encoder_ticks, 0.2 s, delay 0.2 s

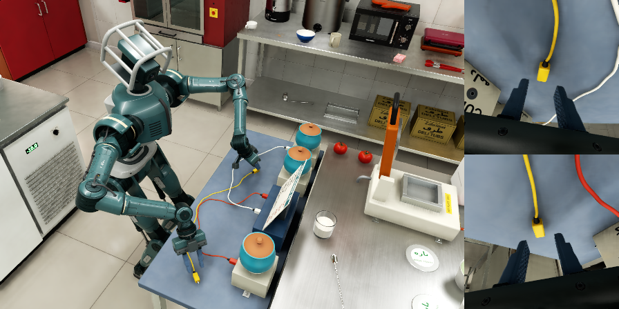R joints 102 70 -122 103 -123 64 -93, 497 -452 56, 37 -34 -86, 66 75 -1, 38. L joints 99 19 -119 92 -105 84 -46, 517 156 55, 26 43 -87, -85 52 0, 38. Torso joints 392. Base. Camera 839 -1086 1183, -26 72 -64, 93 37 4
3214,2843,657,3223,648,2779,990,38,3175,2264,695,3094,856,3003,1522,38,392,0,0,2048

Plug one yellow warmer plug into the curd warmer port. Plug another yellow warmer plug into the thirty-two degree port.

3175,2819,653,3186,634,2757,1032,38,3142,2249,687,3054,850,2996,1546,38,391,0,0,2048
